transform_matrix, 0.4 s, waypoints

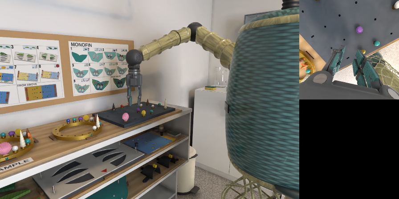R 608 -301 931, 1 1 -100, -99 -17 -1, 33. Base. Camera 332 661 1162, 19 -96 -21, -98 -20 0
matrix: 0.165 -0.986 0.010 0.608 -0.986 -0.165 0.009 -0.301 -0.008 -0.011 -1.000 0.931; gripper: 0.033
base: 0.000 0.000 0.000

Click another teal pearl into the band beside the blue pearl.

matrix: 0.352 -0.936 0.003 0.525 -0.936 -0.352 0.008 -0.353 -0.007 -0.006 -1.000 0.911
